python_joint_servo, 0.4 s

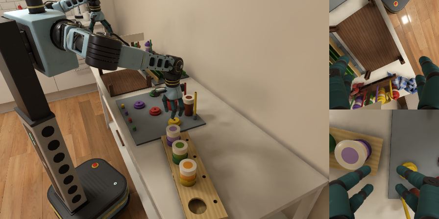R joints 70 108 -94 111 87 -66 -64, 295 -517 151, 0 0 -100, 38 92 0, 41, tips 19 -29 131, 19 28 131, -19 28 131, -19 -28 131. L joints 87 51 -71 111 -88 107 -172, 444 198 347, 4 3 -100, -62 78 0, 112, tips 19 66 131, 19 -66 131, -19 -66 131, -19 66 131. Torso joints 752. Base. Camera -314 -1065 707, 59 59 -55, 68 -73 -5
right.servo_j([1.216, 1.882, -1.643, 1.941, 1.521, -1.151, -1.113])
right.gripper.move(0.041)
right.move_thumb(0.019, -0.029, 0.131)
right.move_index(0.019, 0.028, 0.131)
right.move_middle(-0.019, 0.028, 0.131)
right.move_ring(-0.019, -0.028, 0.131)
left.servo_j([1.524, 0.885, -1.240, 1.931, -1.543, 1.863, -3.004])
left.gripper.move(0.112)
left.move_thumb(0.019, 0.066, 0.131)
left.move_index(0.019, -0.066, 0.131)
left.move_middle(-0.019, -0.066, 0.131)
left.move_ring(-0.019, 0.066, 0.131)
torso.move(0.752)
base.move(0.000, 0.000, 0.000)

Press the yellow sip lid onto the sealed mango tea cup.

right.servo_j([1.162, 1.571, -1.699, 1.811, 1.430, -1.049, -0.903])
right.gripper.move(0.046)
right.move_thumb(0.019, -0.030, 0.131)
right.move_index(0.019, 0.031, 0.131)
right.move_middle(-0.019, 0.031, 0.131)
right.move_ring(-0.019, -0.031, 0.131)
left.servo_j([1.522, 0.887, -1.241, 1.935, -1.544, 1.861, -3.002])
torso.move(0.753)
